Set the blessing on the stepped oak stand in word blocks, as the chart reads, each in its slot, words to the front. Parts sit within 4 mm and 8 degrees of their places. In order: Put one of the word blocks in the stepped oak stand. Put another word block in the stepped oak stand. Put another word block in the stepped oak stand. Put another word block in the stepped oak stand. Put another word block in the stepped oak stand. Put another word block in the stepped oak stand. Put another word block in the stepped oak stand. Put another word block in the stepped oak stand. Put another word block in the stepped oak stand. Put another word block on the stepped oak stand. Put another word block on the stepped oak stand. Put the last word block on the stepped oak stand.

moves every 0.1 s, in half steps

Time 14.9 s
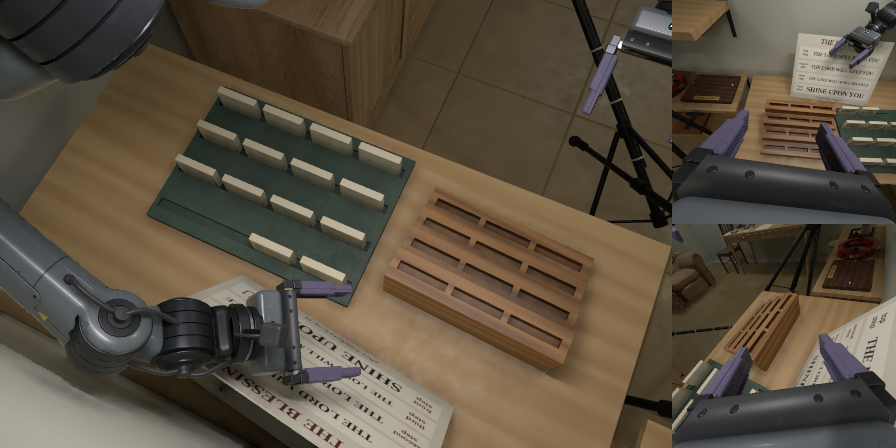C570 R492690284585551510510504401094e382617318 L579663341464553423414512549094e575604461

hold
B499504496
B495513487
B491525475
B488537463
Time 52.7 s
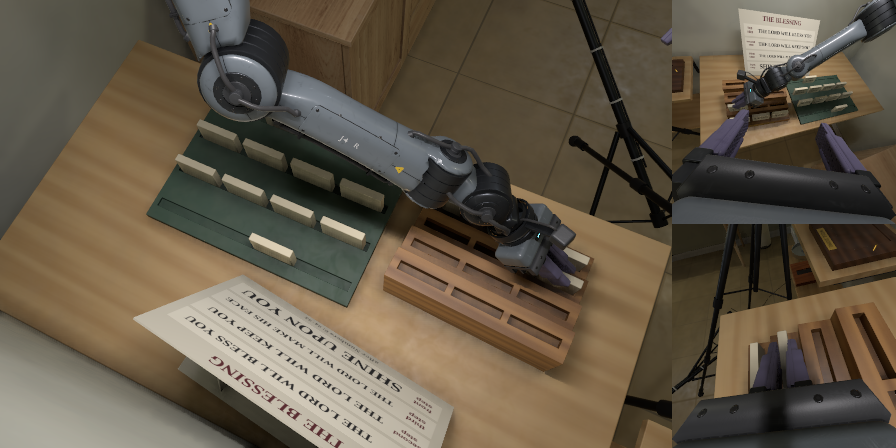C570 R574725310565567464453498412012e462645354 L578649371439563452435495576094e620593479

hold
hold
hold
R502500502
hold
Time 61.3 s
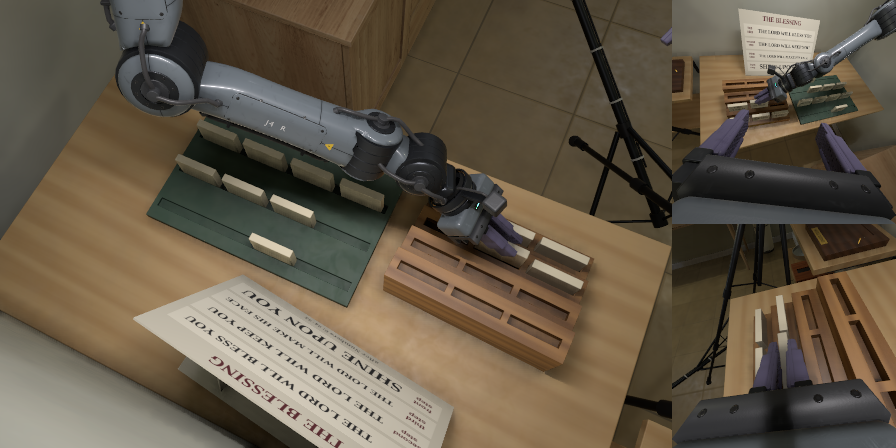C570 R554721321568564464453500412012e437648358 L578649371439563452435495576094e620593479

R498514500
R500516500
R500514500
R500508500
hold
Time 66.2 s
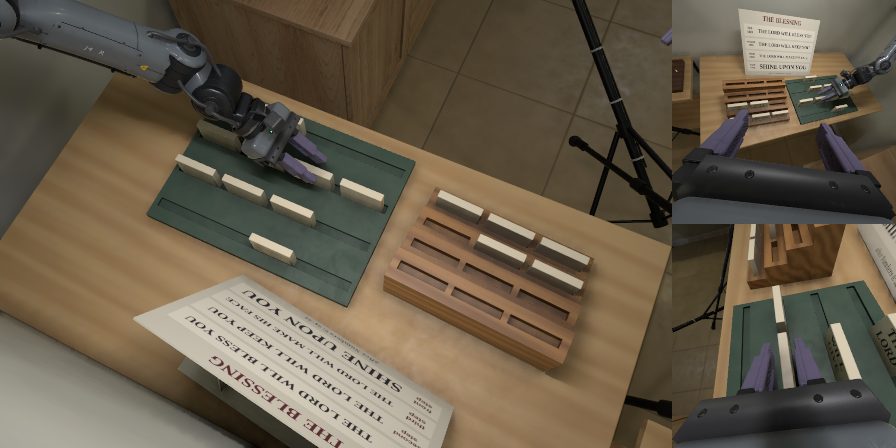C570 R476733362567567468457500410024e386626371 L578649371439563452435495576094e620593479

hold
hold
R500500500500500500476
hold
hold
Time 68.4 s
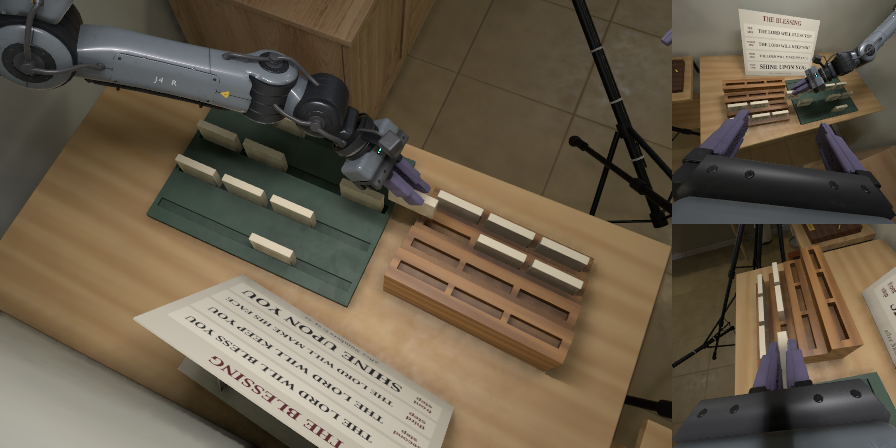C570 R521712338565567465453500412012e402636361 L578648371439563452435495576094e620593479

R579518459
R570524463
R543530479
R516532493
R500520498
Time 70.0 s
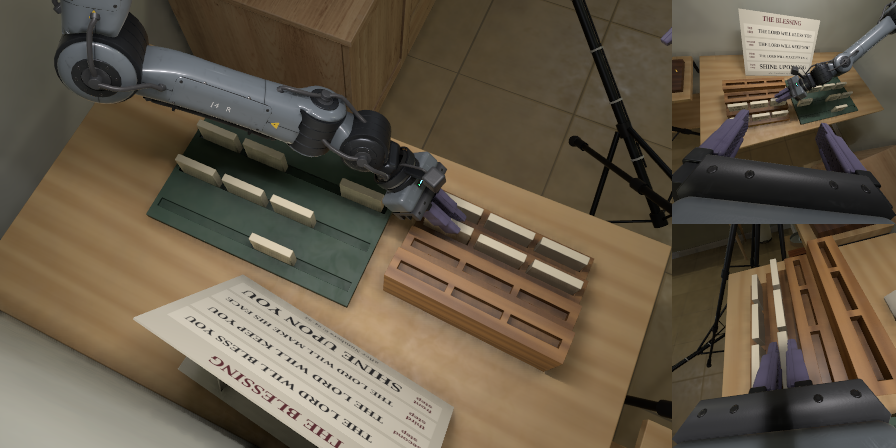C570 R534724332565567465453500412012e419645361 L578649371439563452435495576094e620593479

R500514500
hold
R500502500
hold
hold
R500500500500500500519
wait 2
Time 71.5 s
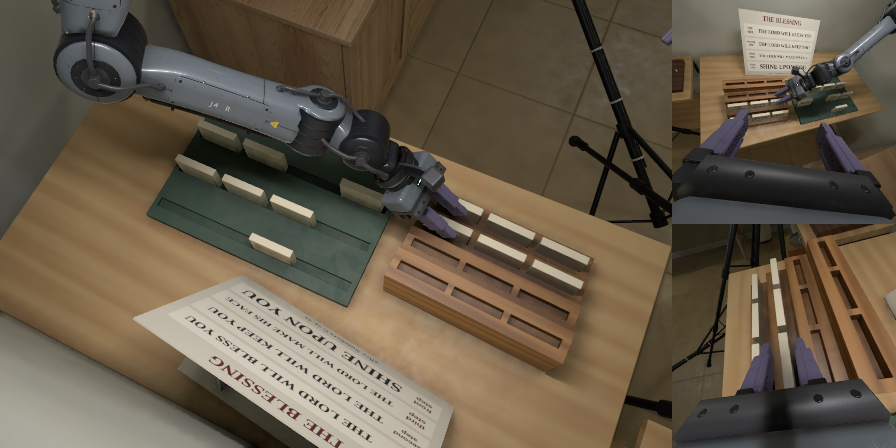C570 R533722332565567465453500412031e418644361 L578648371439563452435495576094e620593479

R457464521
R430474535e433474512
R415488544
R413498546498498500500
R411502546
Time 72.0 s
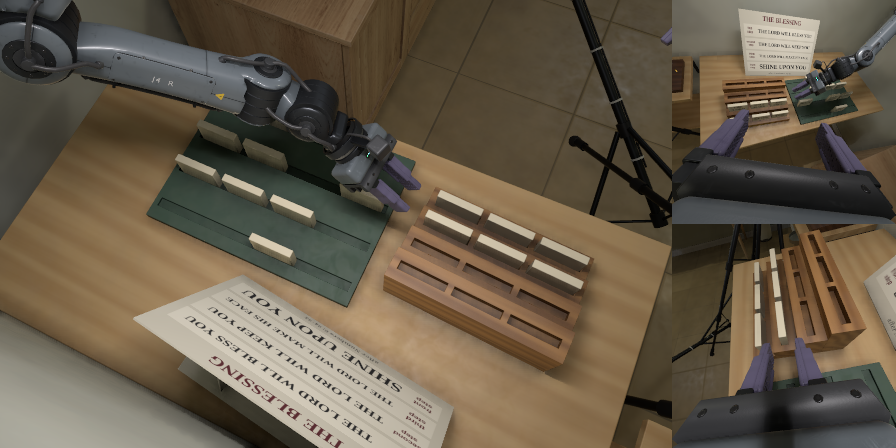C570 R512718343565567465453499411031e401636363 L578648371439563452435495576094e620593479

R411504546500498498500
R411506546500496498500
R411506544
R411506546500498498500
R413504546500498498500
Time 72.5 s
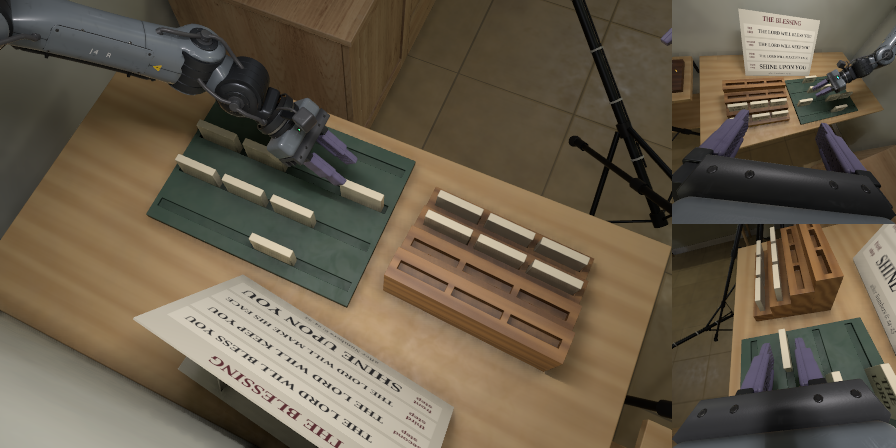C570 R487719356567566467456500410031e386624365 L578649371438563452435495576094e620593479

R411504544500498500500
R411506544500498500500
R411508546
R413512546
R419518541
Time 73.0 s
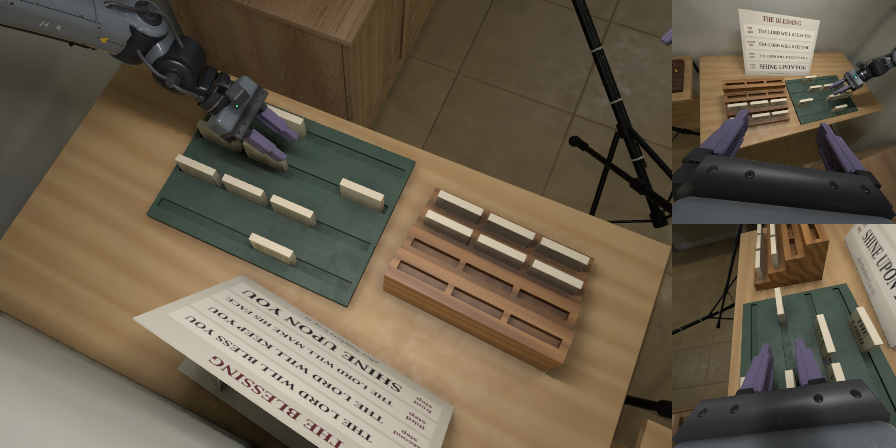C570 R462721368568566468457500410031e378615368 L578649371438563452435495576094e620593479

R428524537
R455530523
R483532509
R498520502
R500508502500498500500
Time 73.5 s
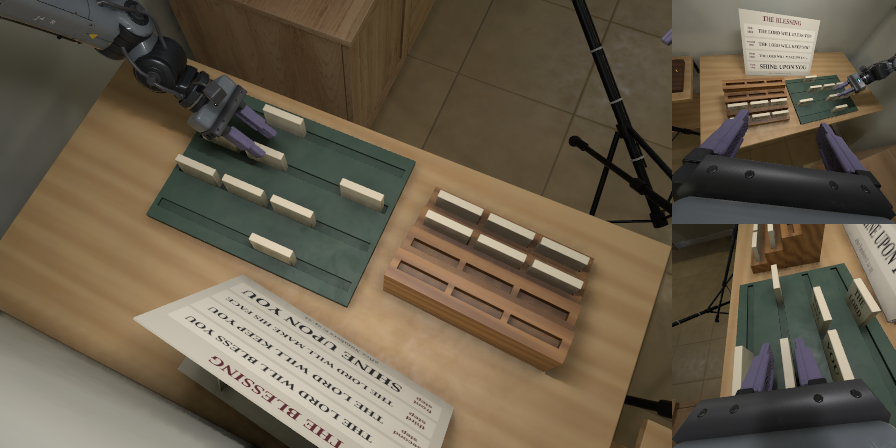C570 R454728372568566468457500410031e377616373 L578649371439563452435495576094e620593479

hold
hold
R500512500
R500524498500500500492
R500524500
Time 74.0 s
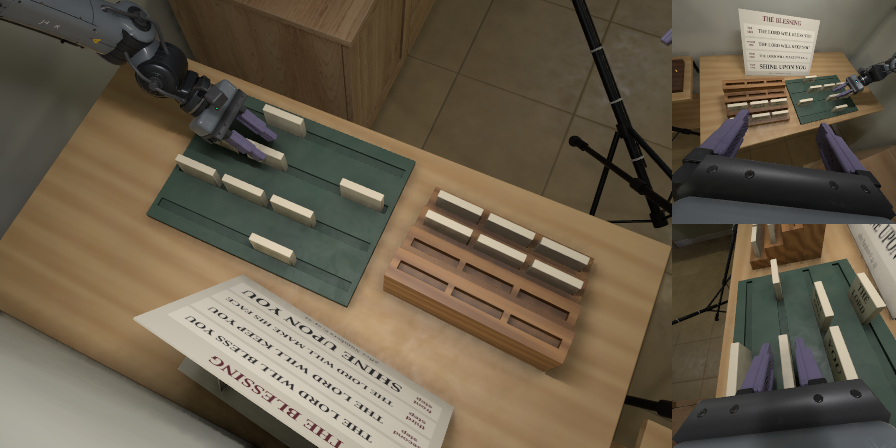C570 R454731372568566468458500409031e378618374 L578649371439563452435495576094e620593479

R500520500
R500512500
hold
hold
R500500500500500500476
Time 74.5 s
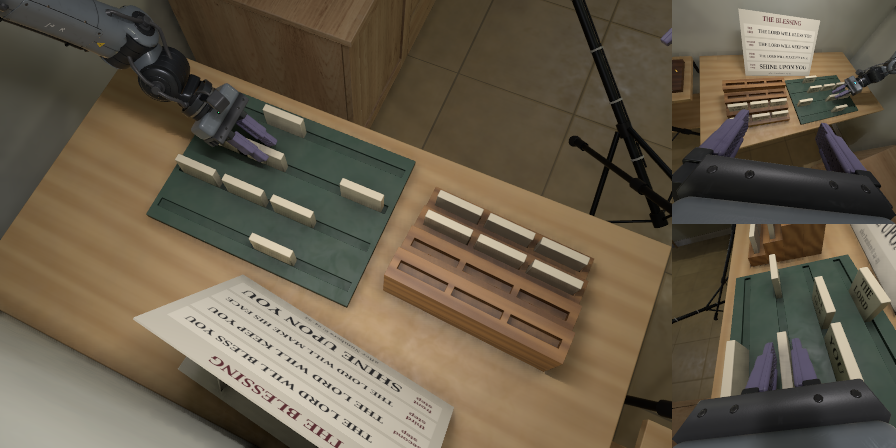C570 R454733372568566468458500409016e380620375 L578649371439563452435495576094e620593479

hold
hold
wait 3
R500476500
R506452496
R525438482
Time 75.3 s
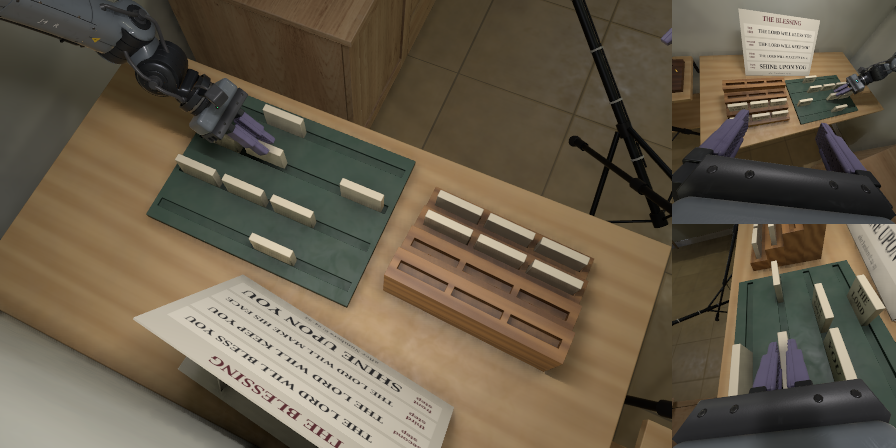C570 R454728372568566468458500409012e378616372 L578649371439563452435495576094e620593479

R550436469
R569448455
R581466447500502500500
R587480444
R589486444
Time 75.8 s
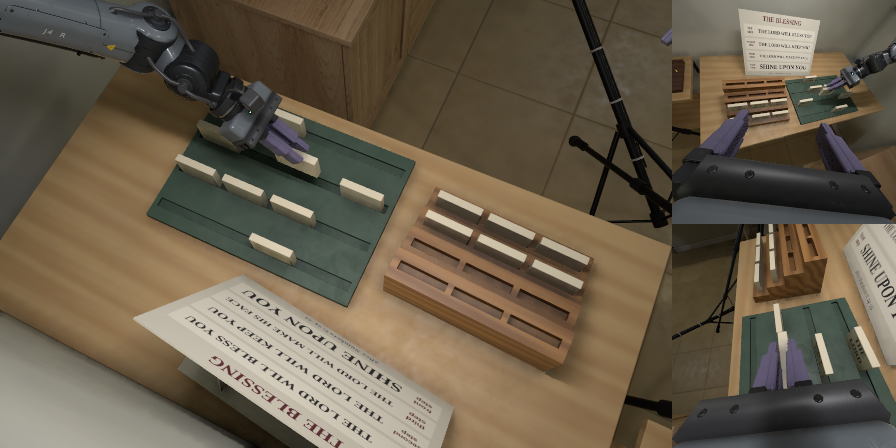C570 R474716360567566467457500410012e379615363 L578649371439563452435495576094e620593479

R589488444500502500500
R587488444
R587490444
R586490442498502500500
R586490442
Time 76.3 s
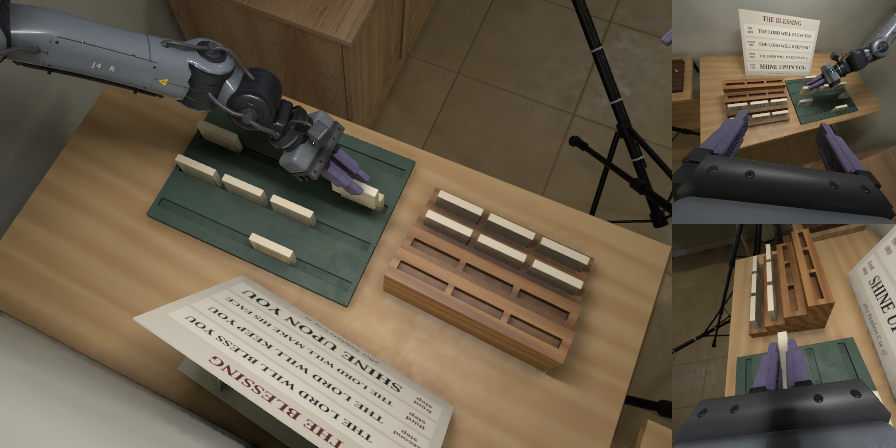C570 R498713344567566466455499411012e389625359 L578649371439563452435495576094e620593479

R587490444e549540491
R589488444
R587490444500502500500
R586490442
R587488444500502500500
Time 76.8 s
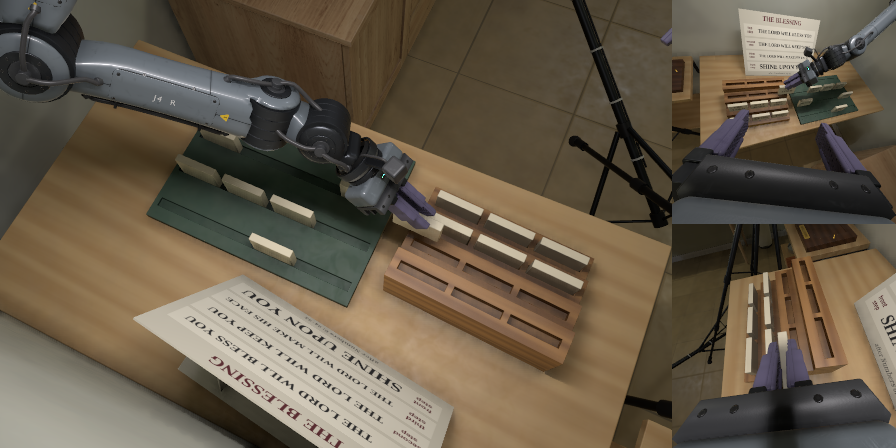C570 R523710328567566464454499411012e405636355 L578649371439563452435495576094e620593479

R587488444
R587490444
R586490442500502500500
R589488444e585520484
R589490446e589516486
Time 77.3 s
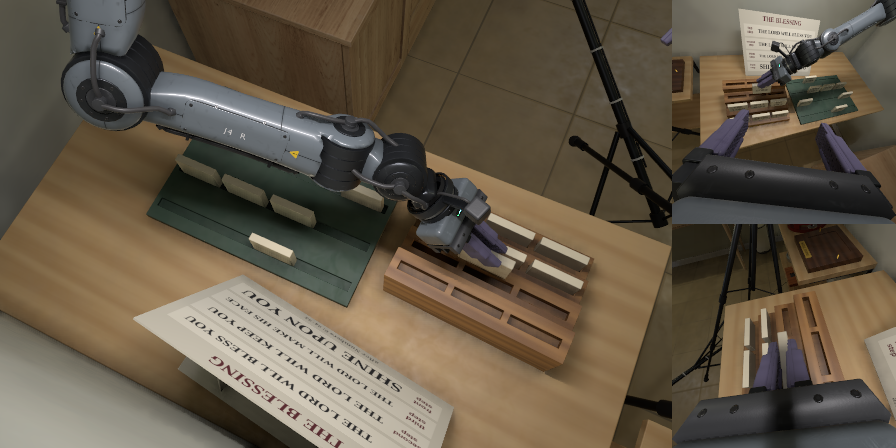C570 R548708312566566463453499412012e427643350 L578649371439563452435495576094e620593479

R587494444
R581502447
R573512453
R546524473
R517530489
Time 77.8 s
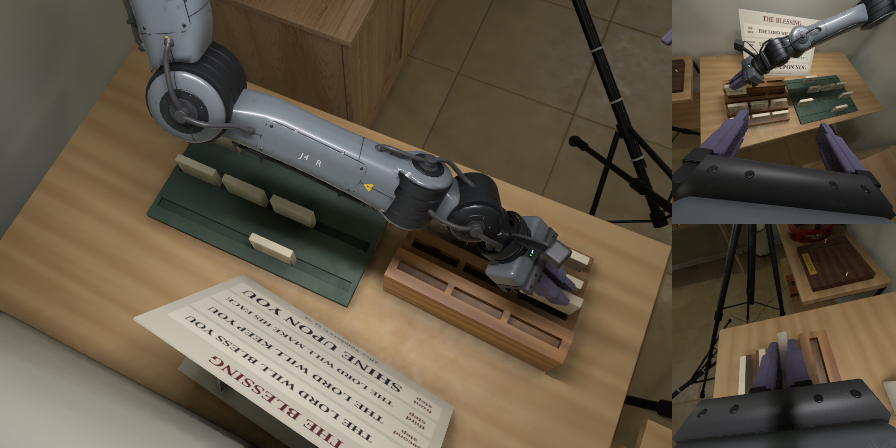C570 R568710299566566464453499412012e451643345 L579648371439563452435495576094e620593479

R500522498
hold
R500500500
hold
hold
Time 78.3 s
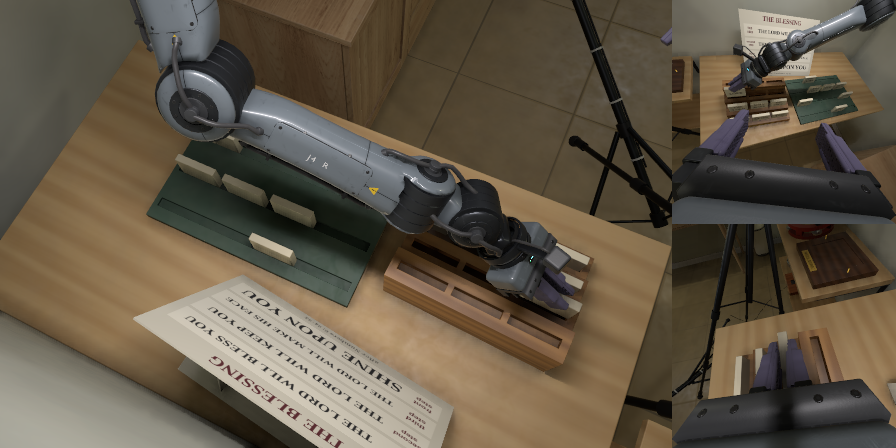C570 R568713298566566463453499412012e452643346 L578649371439563452435495576094e620593479

R498506500
R498512500
R500512502
R500510500
R500512500
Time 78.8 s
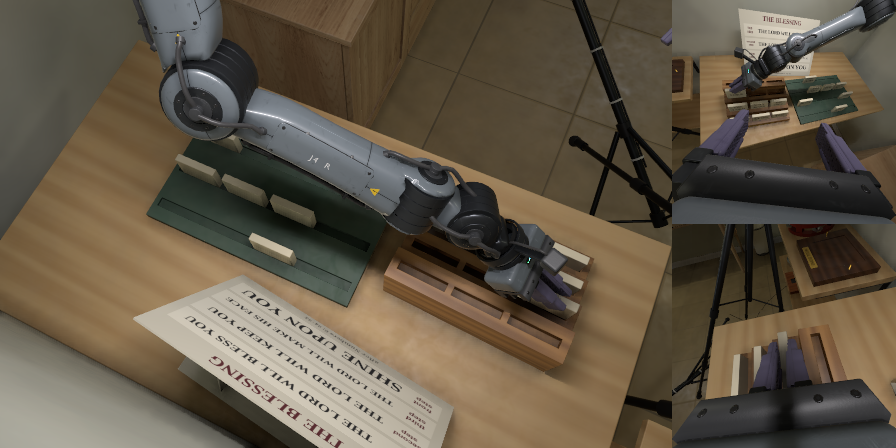C570 R568715299566566463453499412012e453643346 L578649371439563452435495576094e620593479

R500514500
R500514500
R500514498
hold
R500502502
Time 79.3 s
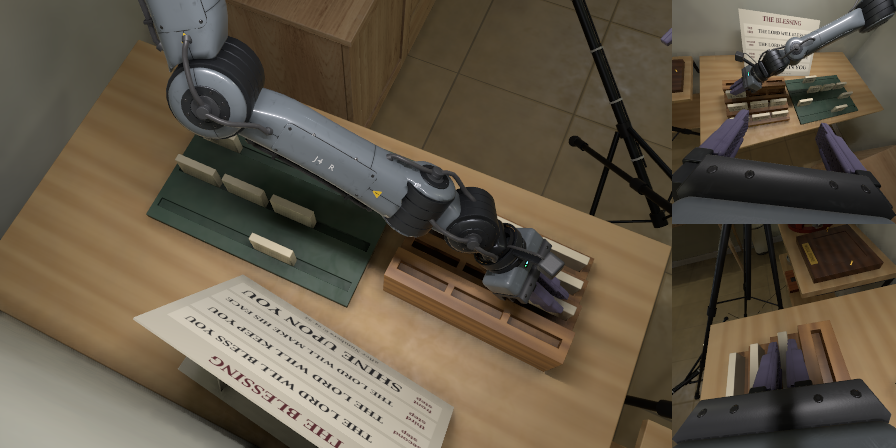C570 R568718298566566463453499412012e455643347 L578649371439563452435495576094e620593479

hold
hold
R500500500500500500519
hold
hold
hold
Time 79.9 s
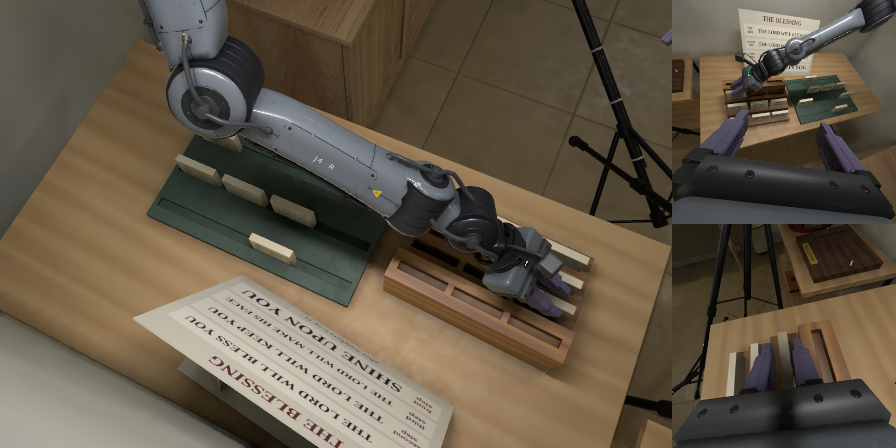C570 R568719299566566463453498412031e455643347 L578649371439563452435495576094e620593479

hold
hold
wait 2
R494480504
R485460511e462504502
R460466531
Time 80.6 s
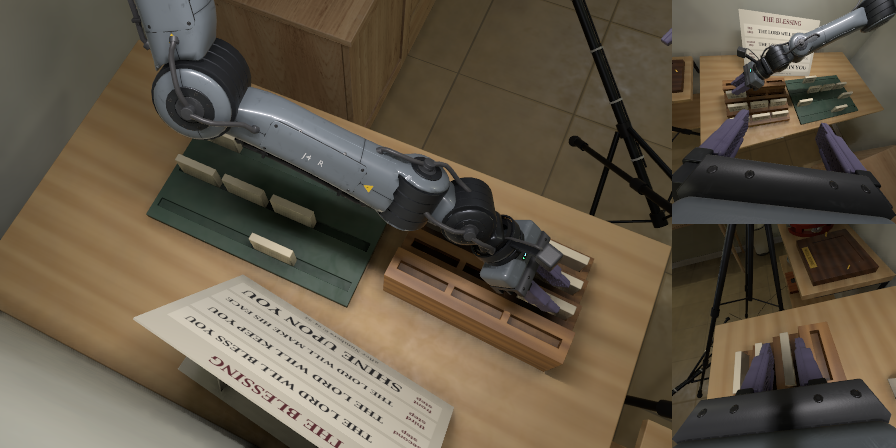C570 R566713301566566463452498412031e451643347 L578648371439563452435495576094e620593479

R437480554
R424492565
R422500567
R422508569500498500500e418496527
R422510569e422494529
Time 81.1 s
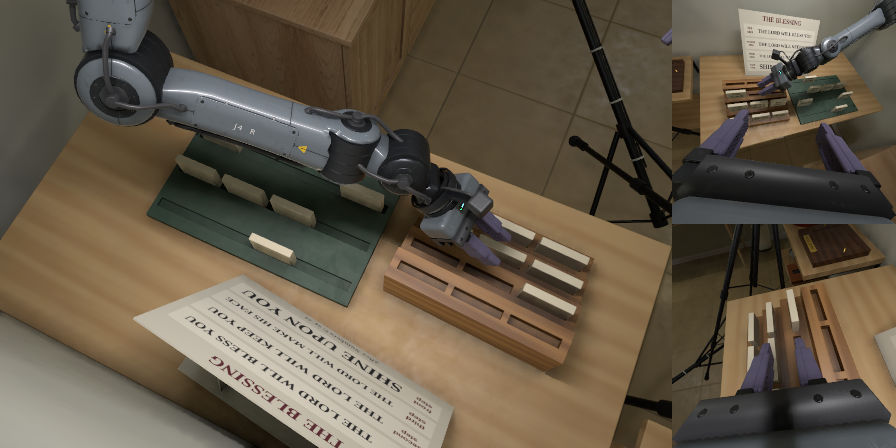C570 R544712319566566464453498412031e427644352 L578649371438563452435495576094e620593479

R422510567e425488525
R422510567500498500500e427482523
R422508567e431478525
R422508567502498500500e435476524
R422510569
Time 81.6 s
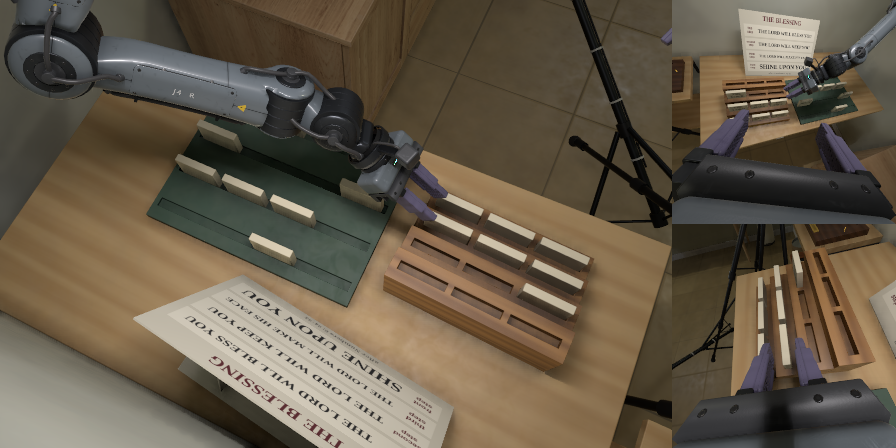C570 R523714338567566466455499411031e407638359 L578649371439563452435495576094e620593479

R422510567
R422510567500498500500
R422510567
R422508567
R422508569500498502500
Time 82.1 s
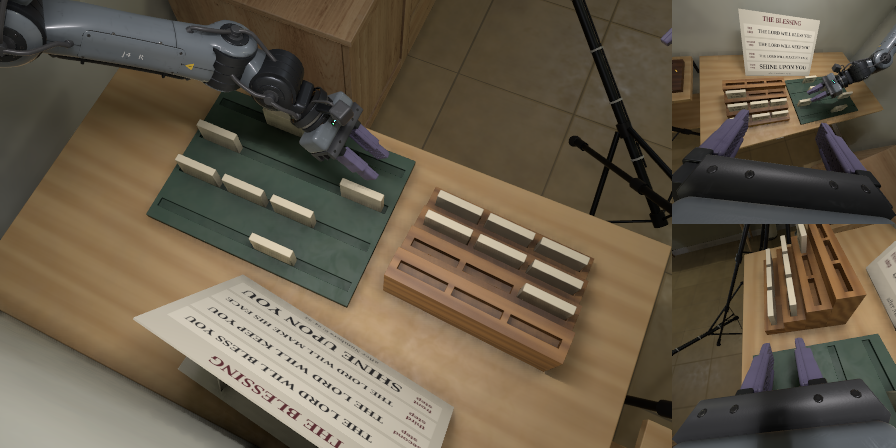C570 R500717357567567467456500410031e393631366 L578649371438563452435495576094e620593479

R422508567
R422510565
R422510569502498500500
R422508567
R422510567
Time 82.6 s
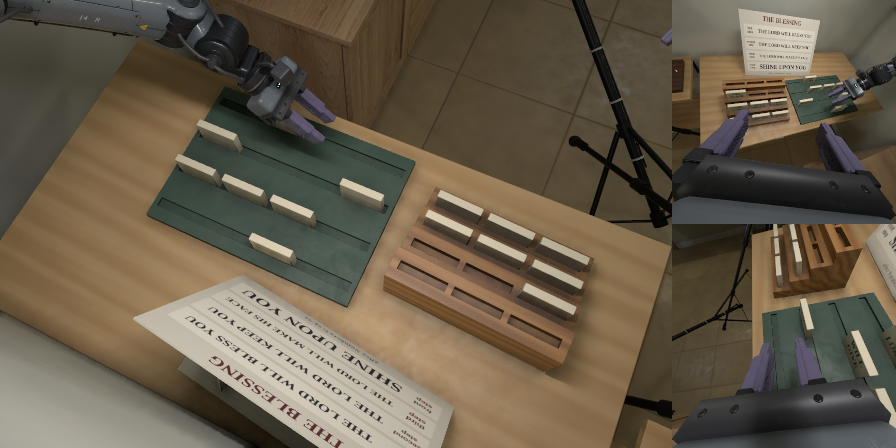C570 R478719376567567468457500410031e383623372 L578649371438563452435495576094e620593479

R424514567
R428520563
R437526554
R460532537
R483534515
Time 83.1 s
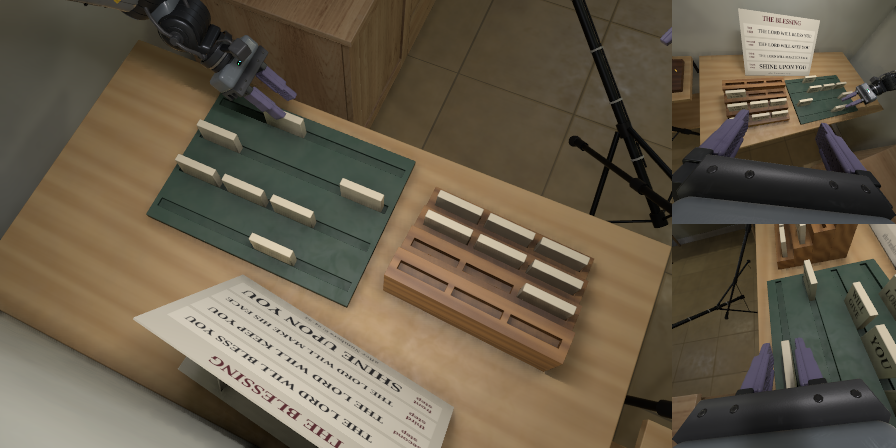C570 R463726390567567468457500410031e380621380 L578649371439563452435495576094e620593479

R496522502
hold
R500500500
hold
hold
hold
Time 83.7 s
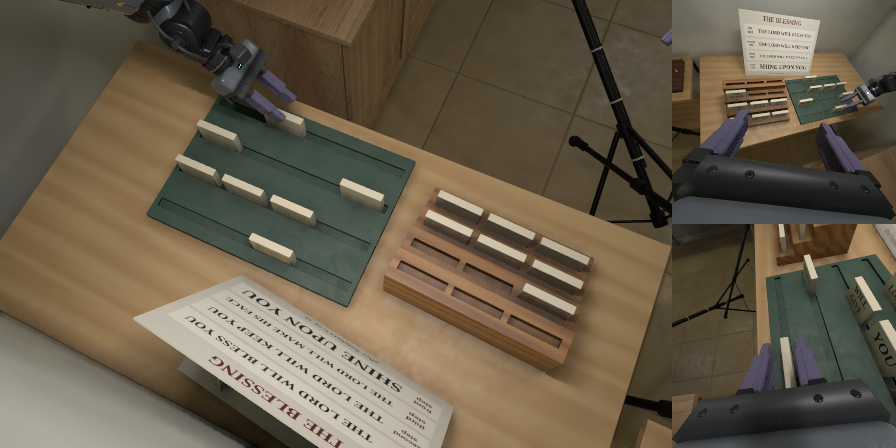C570 R462728390567567468457500410031e381622382 L578649371439563452435495576094e620593479

R500512500
R500524500500500500492
R500526500
R500522500
R500512500
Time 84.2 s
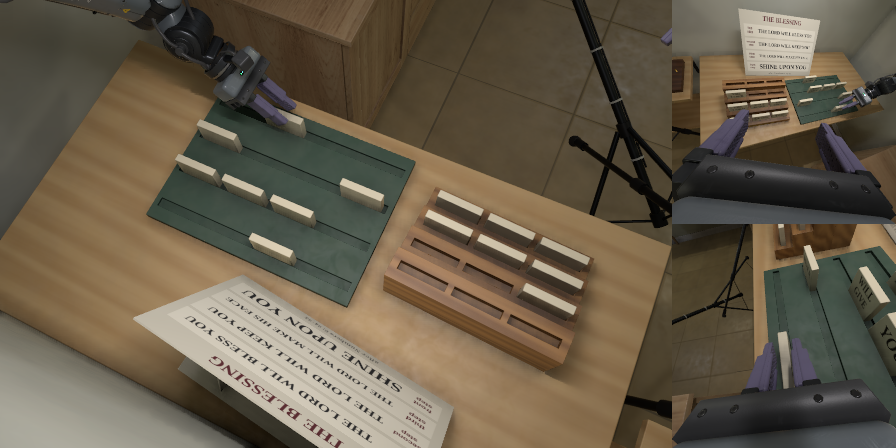C570 R462733390567567468457500410023e383625384 L578649371439563452435495576094e620593479

hold
hold
R500500500500500500476
R500500500
hold
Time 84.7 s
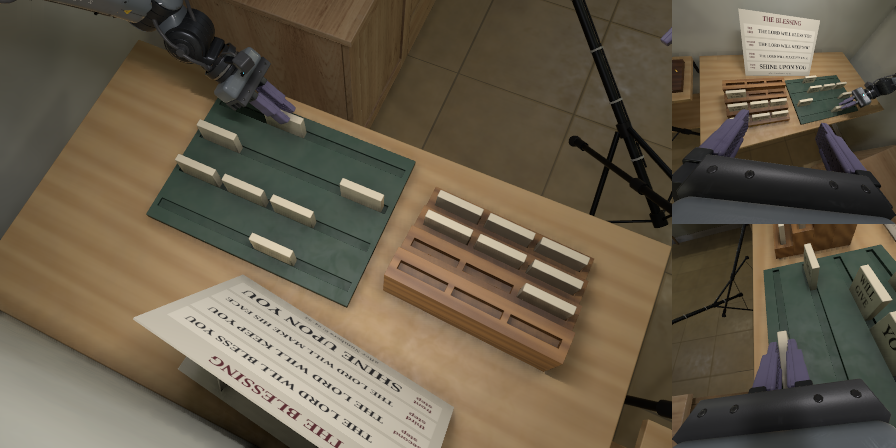C570 R462733390567567468457500410012e383625384 L578649371439563452435495576094e620593479

hold
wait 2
R500478498
R504454496
R519438481
R540434465
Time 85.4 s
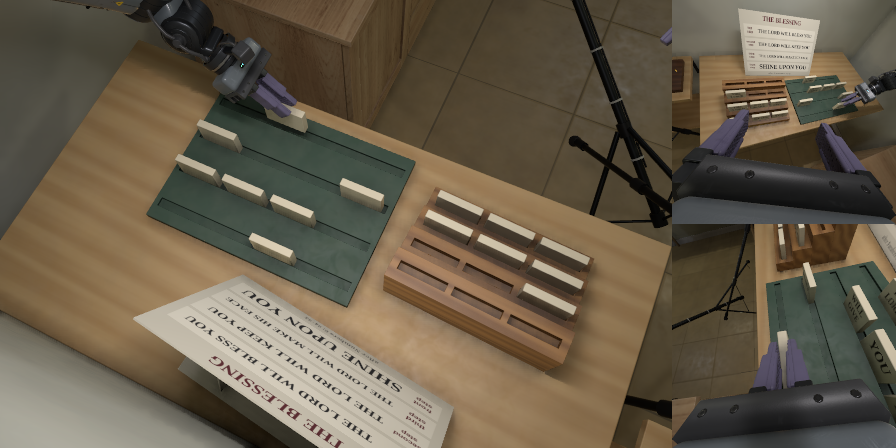C570 R465723387567567468457500410012e380621380 L578649371438563452435495576094e620593479

R557446448
R566462438
R572474433500502500500
R574482431
R574486431500502498500
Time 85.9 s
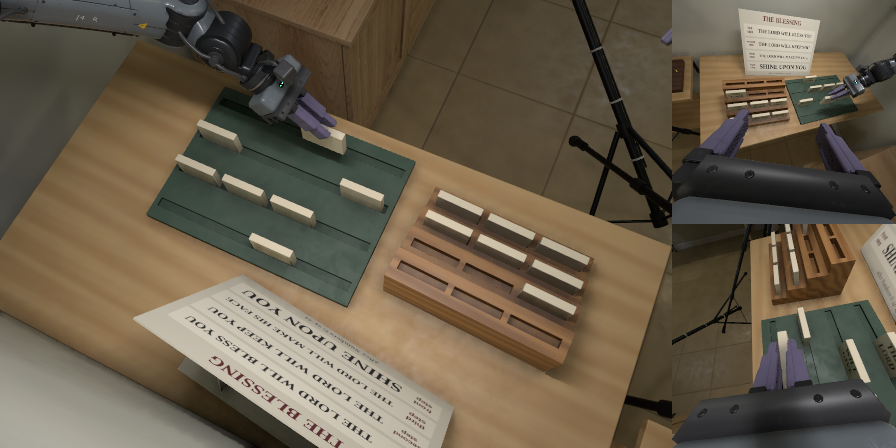C570 R485714369566567467456500410012e382621370 L578649371439563452435495576094e620593479

R574486429
R572486433
R574484431500502500500
R574484431
R574486431502502500500
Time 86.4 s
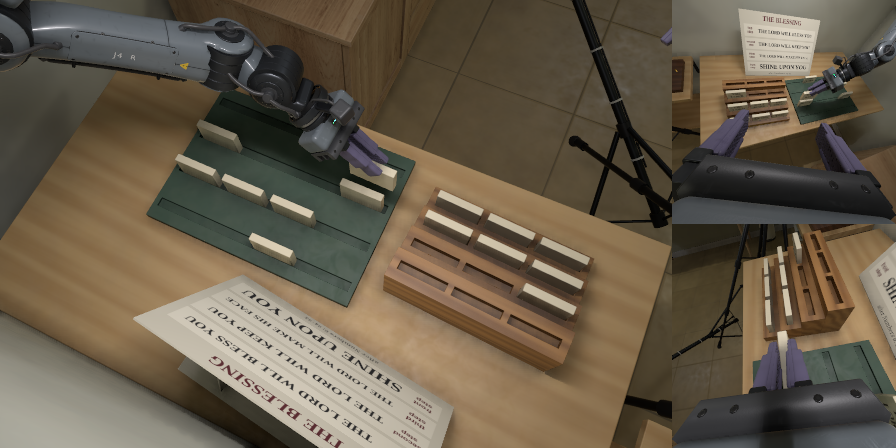C570 R505710350566567466455500411012e391628362 L578649371439563452435495576094e620593479

R572486429
R572486431500502500500e543526479
R574486431e549528481
R574486433e552526475
R572486431500502500500e556522472
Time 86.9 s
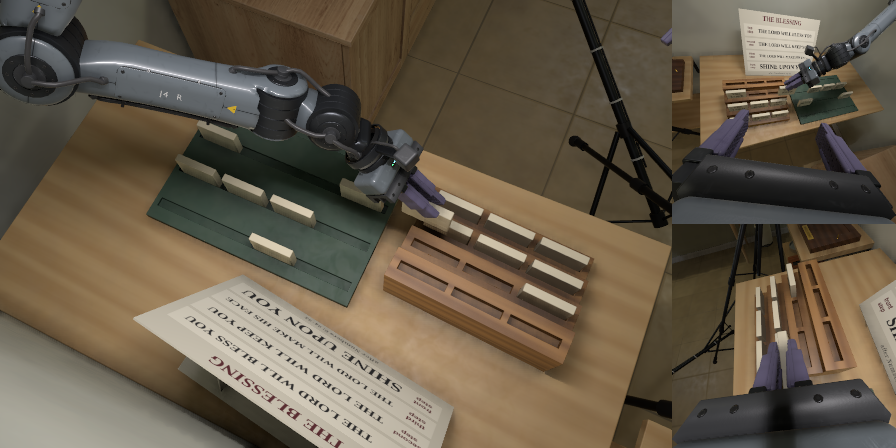C570 R526706330566567465453500412012e404635355 L578649371439563452435495576094e620593479

R572486431e560520474
R574490431e565520476
R572496431e569520475
R564512438e571518481
R555526448
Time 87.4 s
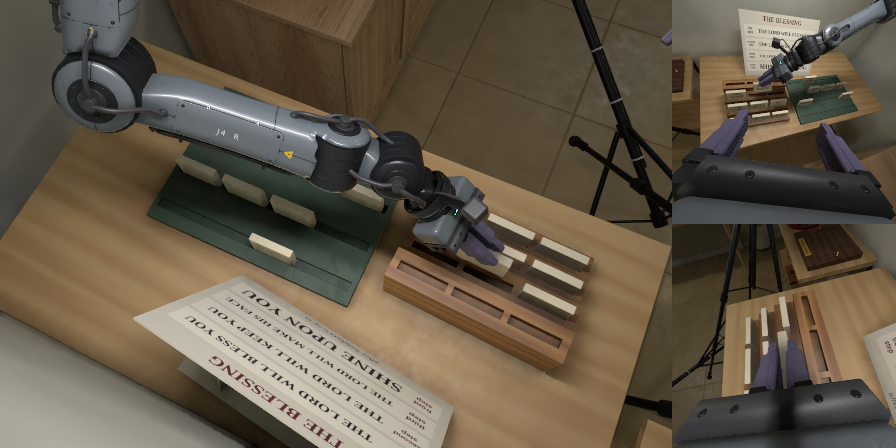C570 R545707312565567465452500412012e423641349 L578648371439563452435495576094e620593479

R532534470
R509534489
R498524500
hold
hold
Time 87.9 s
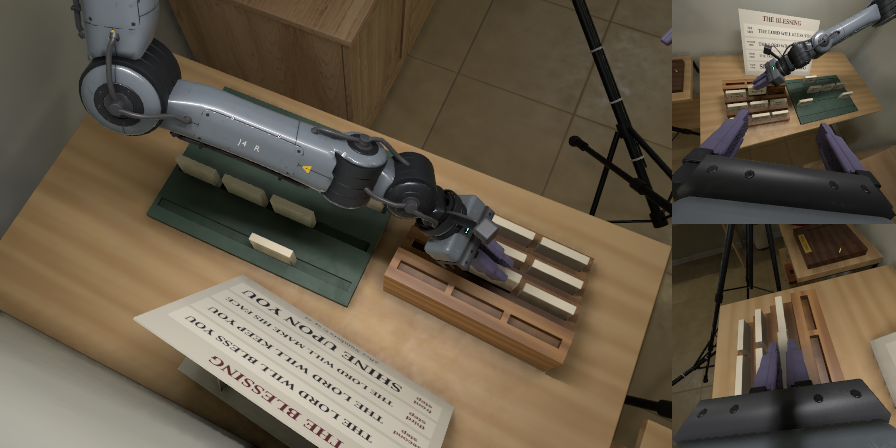C570 R548713309566567465453500412012e430643348 L578649371439563452435495576094e620593479

hold
R500506502
R500510502
R500512500
R498512500
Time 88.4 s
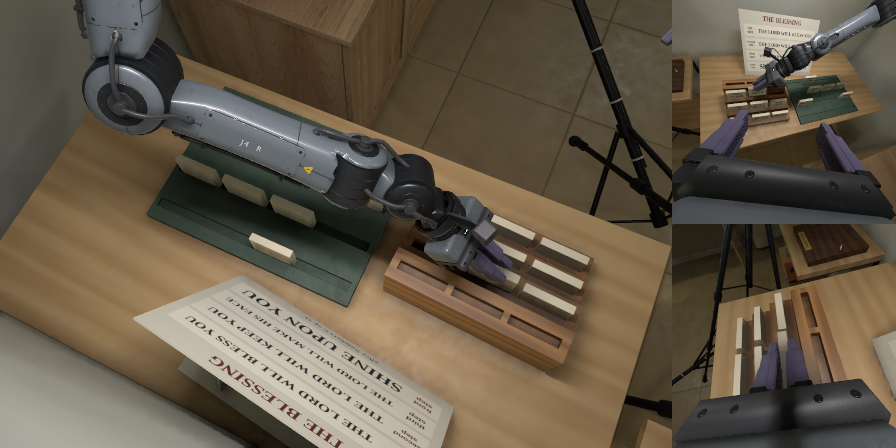C570 R548715310565567465452500412012e431643349 L578649371439563452435495576094e620593479

R500512500
R500514500
R500514500
R500512500
R500508500
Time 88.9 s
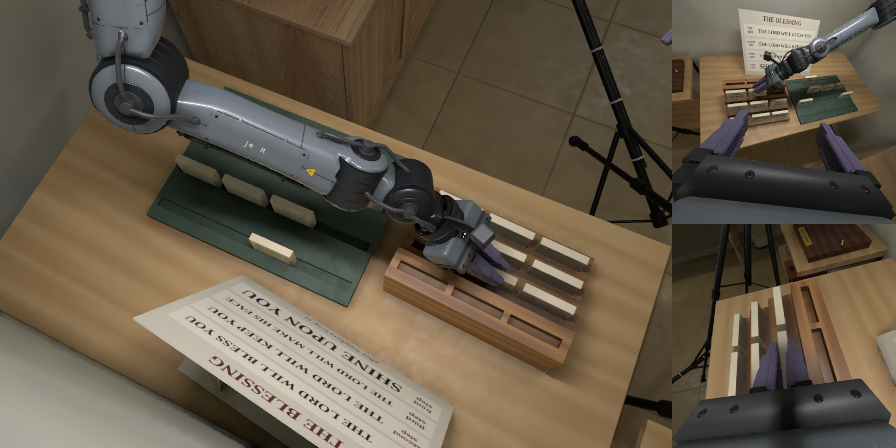C570 R548719310566567465452500412012e432644349 L578649371439563452435495576094e620593479

hold
R500500500
hold
R500500500500500500519
hold
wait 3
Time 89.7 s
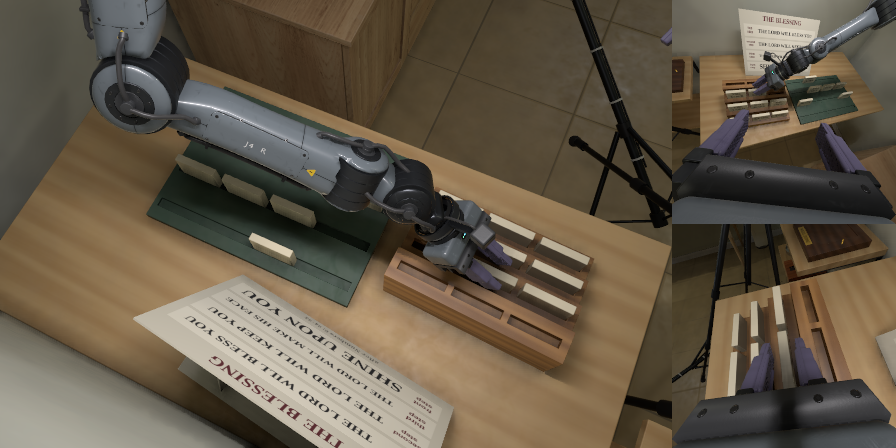C570 R548719310565567465452500412031e432644349 L578649371439563452435495576094e620593479

hold
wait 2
R492478505
R481458511
R450466527
R423482547e419482515
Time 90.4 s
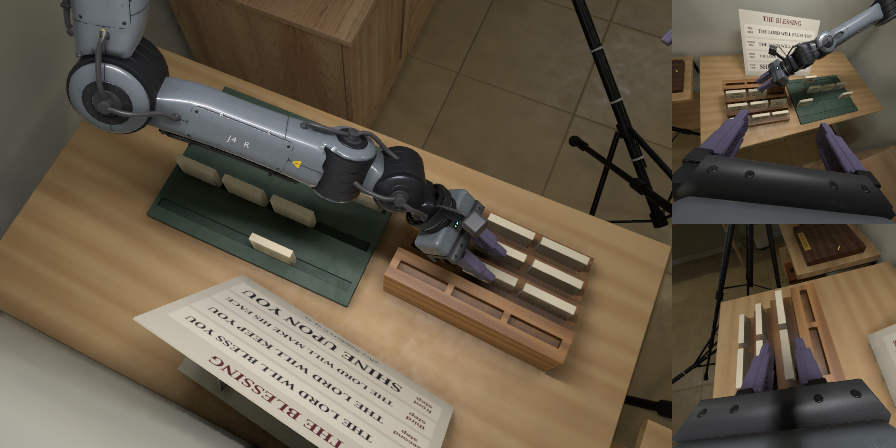C570 R542712313565567465452500412031e424641349 L579648371439563452435495576094e620593479

R410496560e413478522
R408504560e417472521
R408508558500498500500e421466519
R406510558500498502500e427462519
R406510558500498502500e433460518
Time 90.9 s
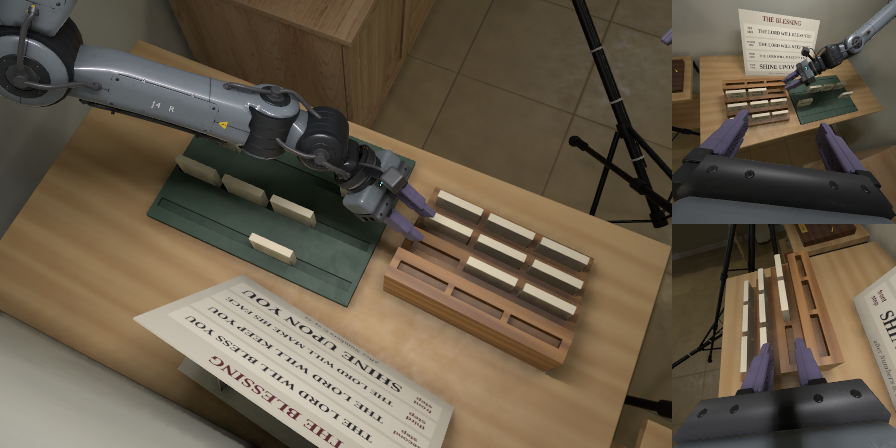C570 R517713329565568466453500412031e401633354 L578648371438563452435495576094e620593479

R408510560
R408510560500498500500
R408510558
R407510556500498502500
R408510560
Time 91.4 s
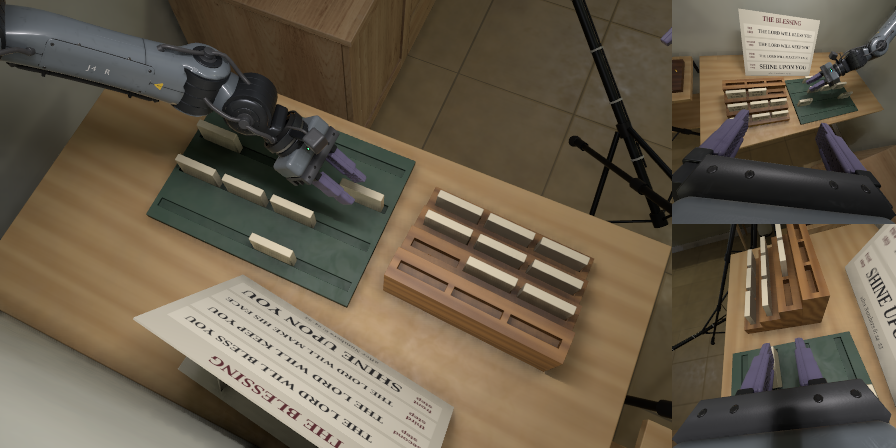C570 R490715346565569467455500411031e386621358 L578649371438563452435495576094e620593479

R408508558
R408510560500498500500
R408510558500498502500
R408510558
R408510558500498500500
